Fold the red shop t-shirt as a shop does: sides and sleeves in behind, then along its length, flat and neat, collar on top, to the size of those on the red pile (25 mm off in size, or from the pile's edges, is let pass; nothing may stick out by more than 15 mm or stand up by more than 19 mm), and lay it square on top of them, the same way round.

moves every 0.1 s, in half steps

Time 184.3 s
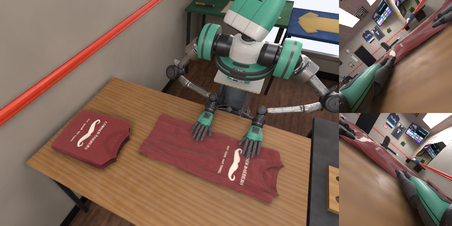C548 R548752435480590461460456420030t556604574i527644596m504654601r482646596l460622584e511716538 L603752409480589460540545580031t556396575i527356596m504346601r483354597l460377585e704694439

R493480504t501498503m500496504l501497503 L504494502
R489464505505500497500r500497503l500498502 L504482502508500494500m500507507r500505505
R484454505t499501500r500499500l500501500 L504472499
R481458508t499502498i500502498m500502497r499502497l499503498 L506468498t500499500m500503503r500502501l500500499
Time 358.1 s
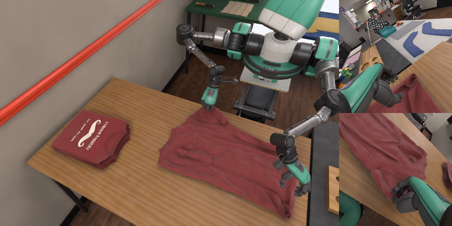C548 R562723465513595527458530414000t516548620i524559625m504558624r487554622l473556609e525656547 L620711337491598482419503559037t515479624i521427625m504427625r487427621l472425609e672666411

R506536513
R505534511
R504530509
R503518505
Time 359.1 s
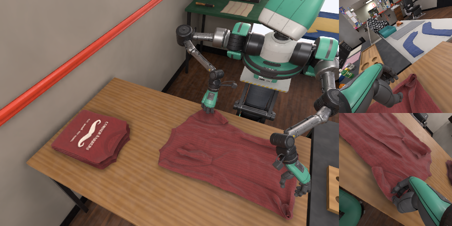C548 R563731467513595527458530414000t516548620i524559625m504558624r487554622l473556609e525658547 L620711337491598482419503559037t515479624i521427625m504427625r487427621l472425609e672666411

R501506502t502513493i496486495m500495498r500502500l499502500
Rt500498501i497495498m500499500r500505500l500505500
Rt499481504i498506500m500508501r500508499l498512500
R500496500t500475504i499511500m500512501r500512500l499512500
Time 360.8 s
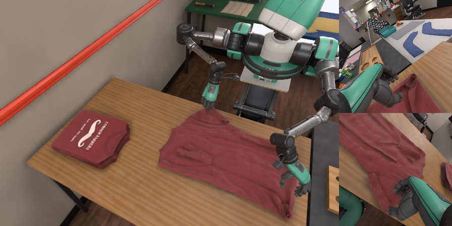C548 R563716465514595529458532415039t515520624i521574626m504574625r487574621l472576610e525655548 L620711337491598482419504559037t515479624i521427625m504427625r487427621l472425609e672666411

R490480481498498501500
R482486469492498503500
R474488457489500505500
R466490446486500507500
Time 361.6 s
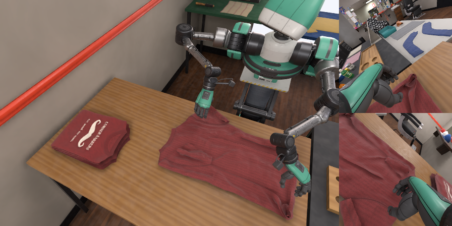C548 R549711443506599513457514411039t515520624i521574626m504574625r487574621l472576610e524651538 L619711337491598482419504559037t515479624i521427625m504427625r487427621l472425609e672666411

R461498434487500506500
R465502439489500505500
R467506443491500504500
R468508444492500503500
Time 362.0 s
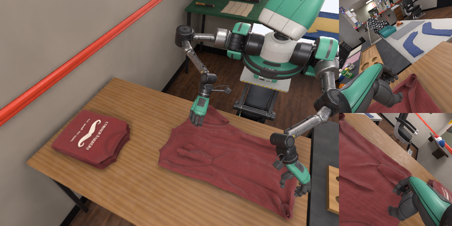C548 R541712430503600506457507410039t515520624i521574626m504574625r487574621l472576610e523649530 L620711337491598482419504559037t515479624i521427625m504427625r487427621l472425609e672666411

R469510446493500504500
R470514451493500504500
R471516452e503496462
R475518454494500502500e505496463
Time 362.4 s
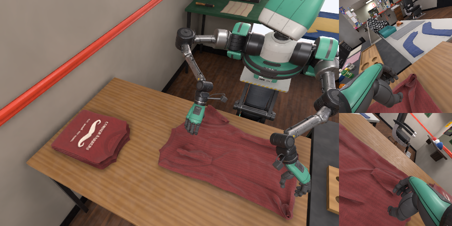C548 R535715418501600503457503410039t515520624i521574626m504574625r487574621l472576610e524649521 L619711337491598482419504559037t515479624i521427625m504427625r487427621l472425609e672666411

R476516456
R477518462497500502500
R478516464
R482516469
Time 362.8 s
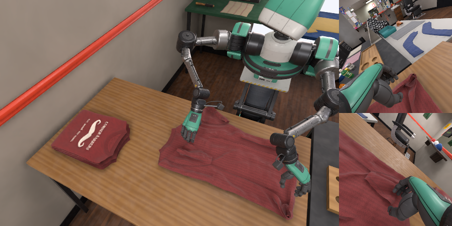C548 R530719410500600501457501410039t515520624i521574626m504574625r487574621l472576610e525650514 L619711337492598482419504559037t515479624i521427625m504427625r487427621l472425609e672666411

R486512476498500501500
hold
R498500497
hold
hold
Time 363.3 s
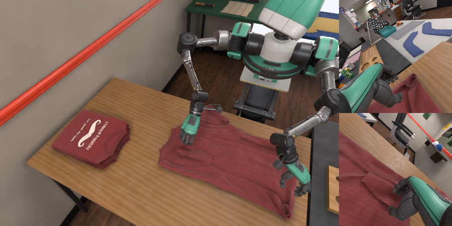C548 R529720408500600500457500410039t515520624i521574626m504574625r487574621l472576610e526651511 L619711337491598482419504559037t515479624i521427625m504427625r487427621l472425609e672666411

Lt500501500
Lt500506502i499493502m500507497r500503499
Lt500517502i497481502m501519483r501519490l502511497
Lt500526500i495474499m502527464r502532469l505527486
Lt500526497i495477496m502519458r502526456l507535464
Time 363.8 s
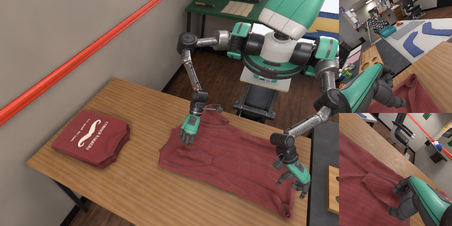C548 R529720408500600500457500410039t515520624i521574626m504574625r487574621l472576610e526651511 L620711337491598482419504559057t515500626i517404626m505453597r489455599l476447600e672666411

Lm501508473r501511462l504523458
Lm500501486r501502480l501507468
Lr500500494
Li500499500m500500497r500500498l500499496
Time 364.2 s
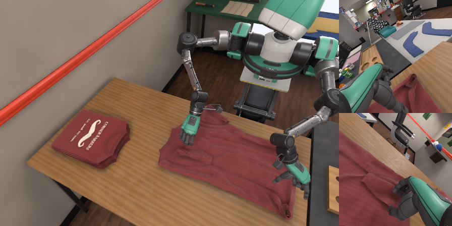C548 R529720408500600500457500410039t515520624i521574626m504574625r487574621l472576610e526651511 L619711337491598482419504559072t515512623i515395624m506456575r490460570l478461561e672666411

Rt500501500i500499500m500499500r500499500l500499500 Lt500496501i500504501r500500496l500499498
R501500502 L500500500500504500500t500488502i500513502
R501502502 L501502497499512498500t500484501i500516501
R500504500 L502504496499518496500t500487500i500513500l501500500
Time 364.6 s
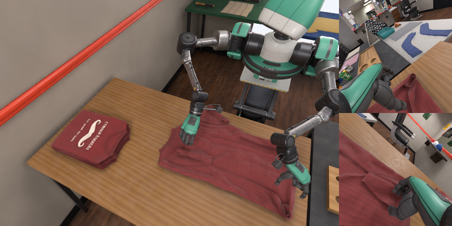C548 R529720408500600500457500410037t515521624i521573626m504573625r487574621l472575610e526651511 L620711337492598482422505563050t515498625i515410625m506456575r490460566l478461559e674666410

R500504500 L501506494499522496500t500490500i500512500
R498506501 L501506494499524496500t500489500i500513500
R498506501 L499506496499528496500t500486500i500512500
R498506501 L501508494498530494500i500505500
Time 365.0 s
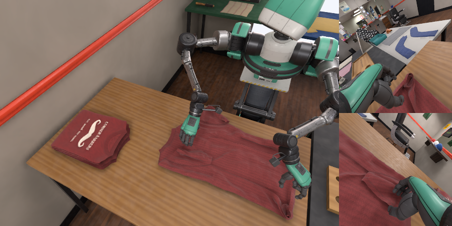C548 R528722408500600500457500410037t515521624i521573626m504573625r487573621l472575610e526651511 L619713336492598484436507576029t515484625i515424625m506456575r490460566l479461559e679667409

R498506501 L500510493498530494500t500497500i500502500
R498506501 L500510493499532496500t501493499i501511498m500500498r500499499l500500499
R498506501 L500510493499534496500t501500500i500503500m500500499r500499500l500501500e532498493
R498508501 L500510493499534496500t500494499i500506499e532496493
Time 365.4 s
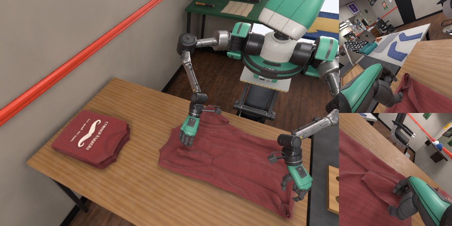C548 R528723408500600500457500410037t515521624i521573626m504573625r487573621l472575610e526652511 L620715334493599485456511589021t515479624i516430625m506457573r490459566l479461559e685668408

R500508500 L500510493501534494500t500501500i499496501m500500501l500500501
R498508501 L501512494501534494500
R498506501 L500512493501534494500i500497501
R498506501499502498500 L501514494501534494500r500501500
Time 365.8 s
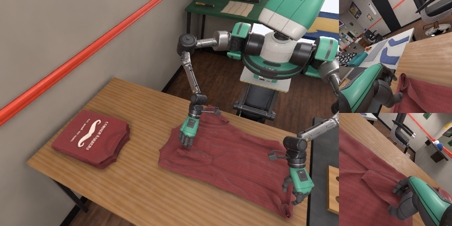C548 R528725408500600500456500410037t515521624i521573626m504573625r487573621l472575610e526653511 L620718333494599487479511597023t515479624i515427626m506457574r490459566l479461560e690668408

R498506501 L501514494499534496500
R498506501 L499512496501532497500
R498506501 L500512493502528496500
R498506501e501496497 L499512496502526496500
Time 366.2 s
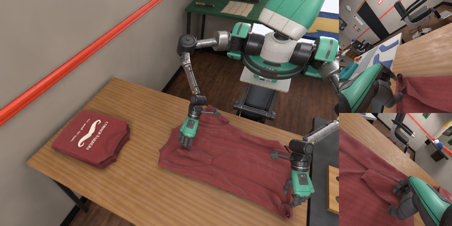C548 R527726408500600500456500410037t515521624i521573626m504573625r487573621l472575610e525653511 L620721332495599489502511599023t515479624i516427626m506457574r490460566l479461560e695670408

R498506501 L501512494502526496500
R500504500 L502510496501522497500
L501508497501518497500e506498501
R500502500 L500506500502512499500e503494501
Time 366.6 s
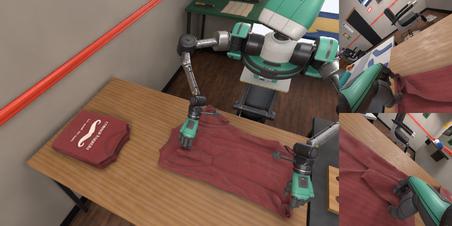C548 R527727408500600500456500410037t515521624i521573626m504573625r487573621l472575610e526653510 L620723331496600491517510598023t515479624i516427626m506457574r490460566l479461560e697670408

L500500500500506500500
L500500500
hold
hold
L500502500502500499500
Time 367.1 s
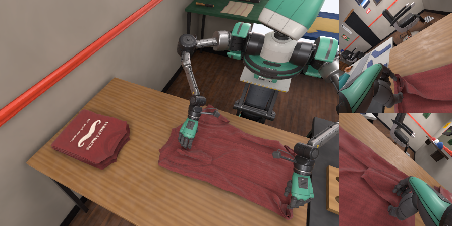C548 R527728408500600500456500410037t515521624i521573626m504573625r487573621l472575610e526653510 L620723331496599491519510598023t515479624i516427626m506457574r490460566l479461560e697670408

R501502502 L498506501504500499500
R498506501 L496510501506500498500
R498508501 L494512499507500496500
R498506501 L496512498507500496500
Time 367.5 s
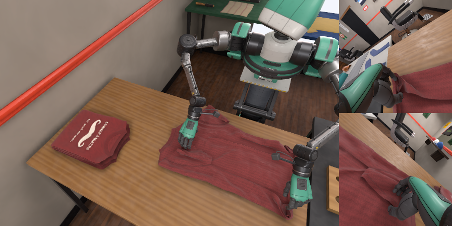C548 R527729408500600500456500410037t515521624i521573626m504573625r487573621l472575610e526653510 L619725331497600495519506598023t515479624i516427626m506457574r490460566l479461560e694670408

R500508500500498500500 L497514499506500498500
R500508500 L500516500
R500508500 L500516500502500499500
R500508500 L498514501
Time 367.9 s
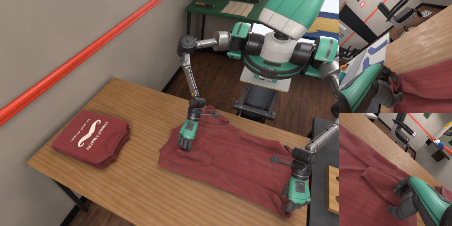C548 R527730408500600500456500410037t515521624i521573626m504573625r487573621l472575610e526654510 L619729331498600498519502598023t515479624i516427626m506457574r490460566l479461560e691671408

R500510500 L498516501
R498508501 L501516502
R498506501 L503514501
R498506501 L502512499
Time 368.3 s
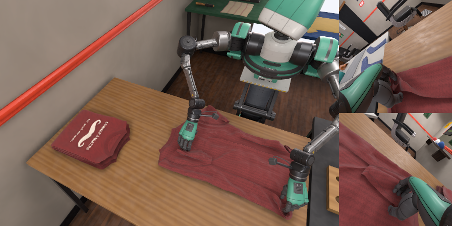C548 R527732408500600500456500410037t515521624i521573626m504573625r487573621l472575610e526655509 L619732331499600498519502598023t515479624i516427626m506457574r490460566l479461560e691673408

R500506500 L500510500
L500506500
hold
Li499501499
hold
Rt500501500i500498500m500499500r500499500 Li499501500
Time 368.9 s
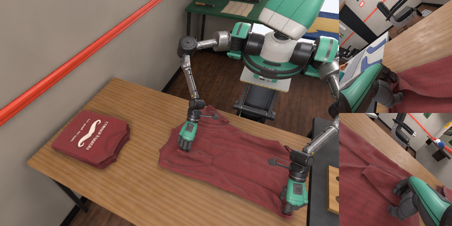C548 R526733408500600500456500410037t515521624i521573626m504573625r487573621l472575610e526655509 L619733331498600498519503598022t515479624i515428625m506457574r490460566l479461560e690673408

Rt500503500r500494500l501494500 L501502502t500497500i500503500
Rt500501500i500499500r500497500l500497500 Lt500500501i500499500
Rt500503500i500498500m500499500r500496500l500496500 Lt500497500i501503500
Rt500501500i500499500m500499500r500502500l500502500 Lt501488498i502513498m500500498r500499498l500500498
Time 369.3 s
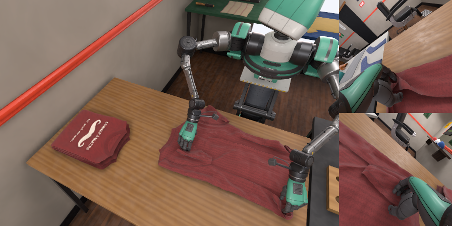C548 R527733408500600500456500410034t515523624i521571626m504572625r487569621l472571610e526655509 L619733331499600498519503598021t515478625i515428625m506457574r490460566l479461560e691673408

Lt500499500i500502500m501500500r500499500l501500500
Rt500501500i500498500m500499500r500500501l500500499 Lt500496499i500503499
Rt500502500r500495500l500495500 Lt500491498i500508498m500500498r500500498l500500498
Rt500501500i500499500r500497500l500498500 Lt501485496i501512497l500500497
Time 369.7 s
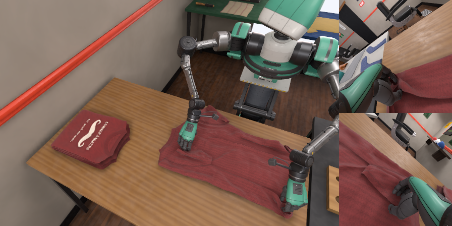C548 R526733408500600500456500410030t515524624i521569626m504570625r487569622l472571609e526655509 L619733331499600498519503598009t516470623i516435624m507457573r490459565l479461559e691673408

Rt500501500i500499500r500497500l500497500 Lt502479493i503519494m500500497r500500497
Rt500509498i500494499m500497499r500497500l500497500 Lt501485495m500500497r500500497l501499497
Rt500502500i500498500m500497500r500500499l501500500 Lt500494499i501506499m500500497r500500497
Rt500505499i500497499m500499500r500497500l500497500 Lt500498500i500502500m500500497r500500497l501499498
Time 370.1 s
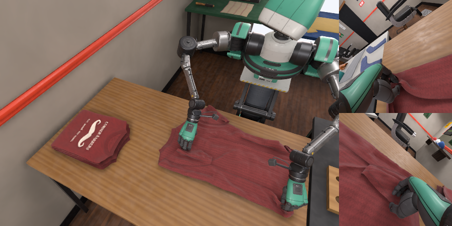C548 R526733408500600500456500410022t515530624i521565625m504568625r487565621l472567609e526655509 L619734331499600498519502598000t517459621i517444622m507457569r490460561l479460555e691673408

Rt501509498i500495499m500498500r500497500l500497500 Lt499501501i499500501m500500497r500500497l500500498
Lt499501501l500500498
Rt501513496i500493498m500495499r500498500l500498500 Lt499502501i499499501m500500499r500500499l500500499
Rt500510497i500494499m500495499r500498500l500498500 Lt499505501i499495501m500500502r500500503l500500502
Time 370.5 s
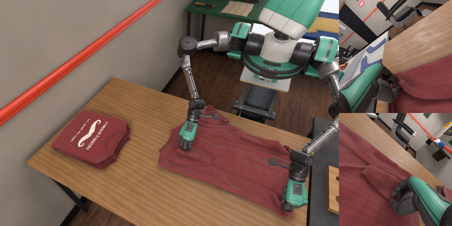C548 R526733408500600500456500410008t516539621i521559624m504566625r487562622l472564609e526655509 L619733331499600498519502598000t516462622i516444623m507457566r490460559l479460553e691673409

Rt500505499i500496499r500497500l500497500 Lt499508502i499493502m500500505r500500504l500501506
Rt500498501i500500501m500499500r500497500 Lt500508502i499493502
Rt499495503r500497500l500497500 Li499494501r500500502l500501504
Rt499494503i500501501 Lt500501500i499497501m499500502r500500502l500500502
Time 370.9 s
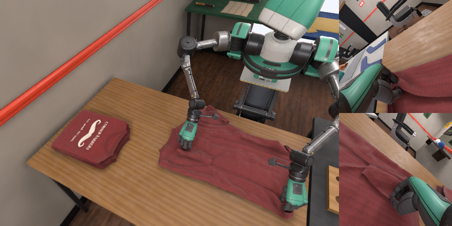C548 R526733408500600500456500410003t516542621i521557624m504562624r487559622l472561609e526655509 L619733331499600498519502598008t515470624i515437625m507457571r490460563l479461559e691673408

Rt499495502i500502501m500500501l500499500 Lt500499500m499500502r500500502
Rt499494502i500503501m500501501r500503500l500503500 Lt500498500i500498501m500500503r500500503
Rt500497501m500502501r500501500l500501500 Li500501500
Rt500503500i500499500m500500499r500498500l500498500 Lt500492498i501507498m500499500r499500500l501500499
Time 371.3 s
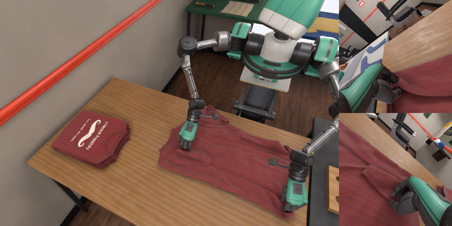C548 R526733408500600500456500410011t515535624i521560625m504563625r487560622l472562609e526655509 L619733331499600498519503598007t515468624i515437625m506457574r490460566l478461560e691673408

Rt501506499i500497500m500499500 Lt500499500i500501500m500500501r499500500l501500500
Lt501494498i501506498m500500499r500500499l500500499
Rt501508497i500495498m500497499r500499500l501499500 Lt502484494i503516494m500500497r500500497l500500498
Rt501511496i500493498m500496499r500498500l501498500 Lt503473488i505526488m500500497
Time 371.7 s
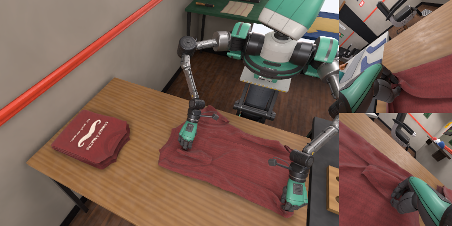C548 R527733408500600500456500410002t516542623i521556625m504562625r487557622l472559609e526655509 L619733331499600498519502598000t516461622i517445623m506456573r490460565l479461558e691673408

Rt501516493i499491496m500495498 Lt503473486i505526486m500500497r500500497l501499497
Rt502517492i499491496m500495498 Lt503472486m500500497r500500497
Rt504522488i499486494m500494498 Li505527485m500500497l501499498
Rt505521488i499484493 Lt504472486m500500497r500500497l500500498
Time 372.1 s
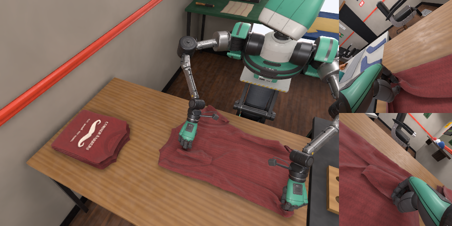C548 R527733408500600500456500410000t514550619i521556624m504556623r487555622l473557609e526655509 L619733331499600498519502598000t516460622i517445623m507456569r490460561l479460555e691673409

Rt505520489m500495499r500499500l500499500 Lt503472485i505528484m500500497l500500498
Ri499483493 Lt503471485i505529484m500500497r500499497l500500498
Ri501482492m501495498r500499500l500498500 Lm500500497l500499498
Rt506520488i501481492r500498500 Lr500499498l500499498
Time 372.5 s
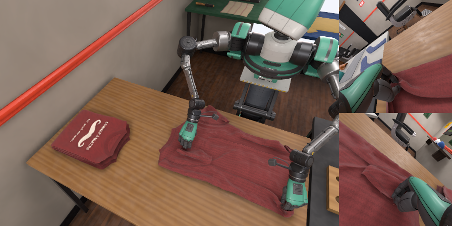C548 R526733408500600500456500410000t514552619i521556625m504556623r487554622l473556609e526655509 L619733331499600498519502598000t516460622i517445624m507456565r490459558l478459553e691673409

Rt505520488 Lm500499498r500499499
Rm500495498l500499500 L500500500r500499499l500499499
Ri502482492 Lr500499499
Lr499499499
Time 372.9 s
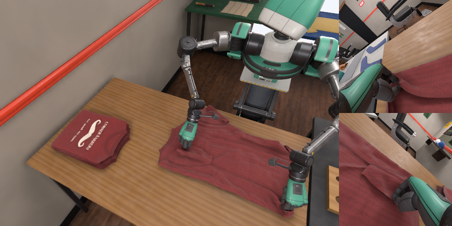C548 R526733408500600500456500410000t511553619i517555625m504556623r487552622l473554609e526655509 L619733331499600498519502598000t516460622i517445624m507455563r490458556l478458551e690673409

R500496500498500501500 L500498500r499499499
R501490497 L500496500498500501500
R499482496497500502500 L500492500r500499500
R501478494 L501490502498500501500
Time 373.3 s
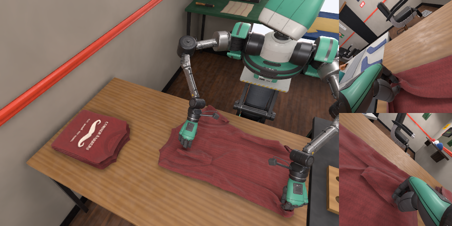C548 R526731407499600498456498410000t512553619i518555625m503556623r487552622l473554609e526655509 L619733331498600497519503598000t516460622i517445624m507455563r490457556l478458551e691673408

R502474496497500502500 L501488502497500502500
R502472496497500502500 L501488502
R501476494497500502500t503492506i503497501m501499502r500495500l500495500 L501490502498500501500
Rt503491506r500499500l500499500
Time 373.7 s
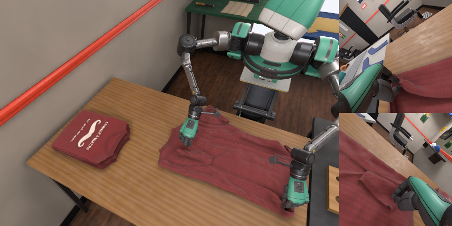C548 R527726406498600496457496410000t513551621i520556626m504556625r487550622l472552610e526653510 L619731331497600495519505598000t516460622i517445624m507455563r490457556l478458551e693673408

Ri502495500m500497502
Rt502493502m500497499
R500498500t502498501i500494498m500499499
Rt502493501i500501499m500503499r500504500l499505500
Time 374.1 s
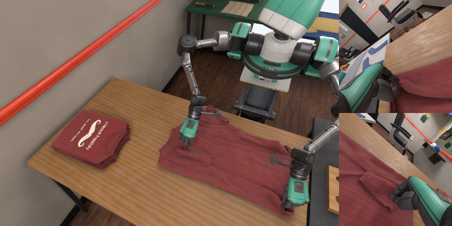C548 R527726406498600496457496410000t513549622i522554627m504554626r487551622l472553609e526653510 L619731331497600495519505598000t516460622i517445624m507455563r490457556l478458551e693673408

R502498503t501491502i500502500m500501500l500504500
R504500514498500501500t501483502i500507499m500506500r500508500l500509500
R507502522t501482501i500513500m500511500r500511500l500512500
R508504519497500499500t500481500i500516500m500516500r500515500l499515500
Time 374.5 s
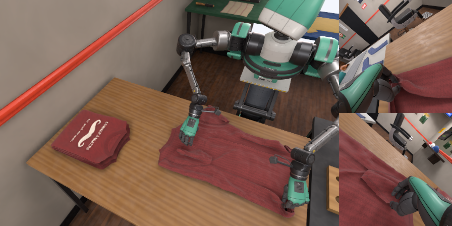C548 R528726409497600495457494410018t515531624i521565626m504564625r487562621l472565609e525654513 L619731331497600495519505598000t516460622i517445624m507455563r490457556l478458551e693673408

R508508512t500486501i500512500m500513500r500510500l500512500
R503516505t500492500r500509500l501508500
R501522502
R500522500
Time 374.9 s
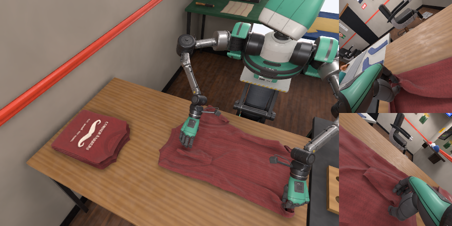C548 R528730410498600495456494410038t515520624i522574626m504574625r487573621l473576610e525655514 L619731331497600495519505598000t516460622i517445624m507455563r490457556l478458551e693673408

R500520500
R501518502r500501500
R501514502
R500510500
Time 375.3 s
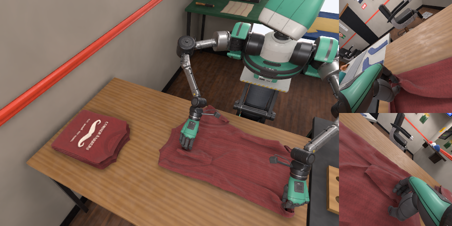C548 R528733410498600495457494410039t515520624i522574626m504574625r487574621l473576609e525657513 L619731331497600495519505598000t516460622i517445624m507455563r490457556l478458551e693673408

R500508500
hold
R500502500
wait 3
Rt501500501i499500499
hold
hold
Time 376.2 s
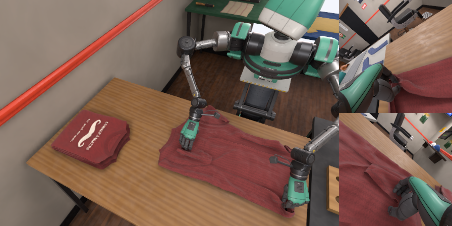C548 R528734410498600495456494410039t515520625i521573625m504574625r487574622l473576609e525657512 L619731331497600495519505598000t516460622i517445624m507455563r490457556l478458551e693673408

Rt501500500
hold
Rt501502500i500501501r500498500l500498500
Rt501507499i500499500m500498500r500494500l500495500
R499502498t501513497i500495499m500497499
R499500496t502520495i500490498m500494498l500497500
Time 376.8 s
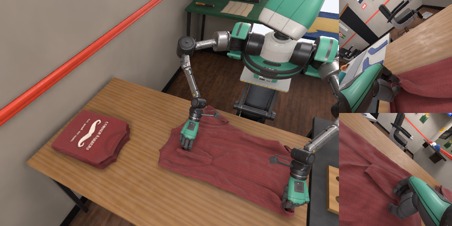C548 R528734410498600495456494410027t516529623i521571625m504571625r487569621l473571610e525657512 L619731331497600495519505598000t516460622i517445624m507455563r490457556l478458551e693673408

R499500496t502524492i500487497m501493498r500498500l500498500
R498498497t501517495m501494499r500498500l500498500
R498498497i500494499m500495499r500496500l500496500
R498498497t500501500m500496500r500496500l500496500
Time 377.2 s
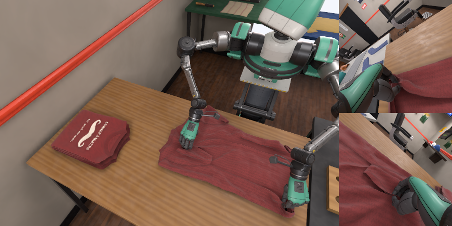C548 R528734409498600495457494410001t517547618i521561623m504564623r487566622l472568610e525657512 L619731331497600495519505598000t516460622i517445624m507455563r490457556l478458551e693673408

Rt500499501i500497500r500496500l500495500
R498500497t499498502i500498501r500497500
Rt499500501i500498500m500498500r500497500l500497500
R498498497r500497500l500497500
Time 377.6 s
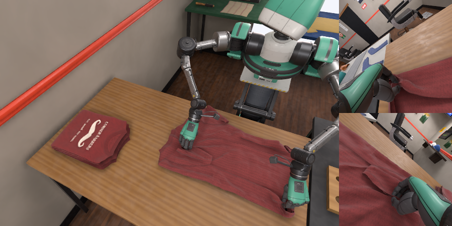C548 R527734408498600495456494410001t516545620i521559624m504562623r487561622l472563610e525657511 L619731331497600495519505598000t516460622i517445624m507455563r490457556l478458551e693673408

Rt500502499i500498499m500498500r500497500
R498500497t500502500i500498500
Rt501506498i500496499m500497500
R499500496t501512495i500492498m500496499r500499500l500499500
